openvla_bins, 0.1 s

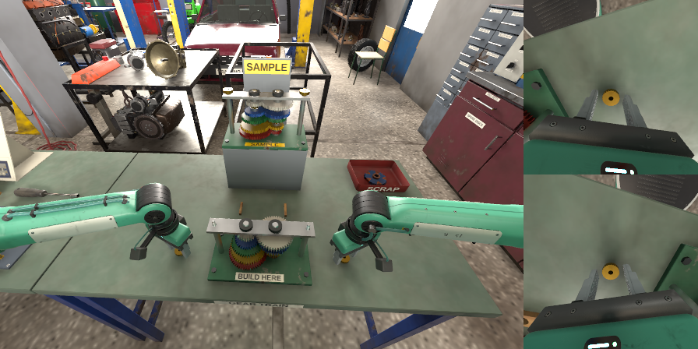R 237 232 603, 1 73 69, -92 27 -27, 46. L -242 218 619, 0 73 68, -89 -31 34, 46. Base. Camera 602, 0 -73 -68

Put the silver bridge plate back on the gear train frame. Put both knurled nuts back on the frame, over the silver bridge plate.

128 128 129 128 128 128 106 128 129 128 128 128 128 107 128 128 128
